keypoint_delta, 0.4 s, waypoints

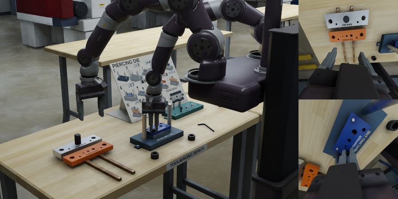R 17 666 1546, 0 100 0, 100 0 -6, 11. L -219 550 1406, -1 100 0, 87 1 50, 70. Base. Camera 736, 0 33 94, 100 0 0

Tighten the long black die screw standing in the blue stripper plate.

R501500500495500529505500474 L500500500 B500500500
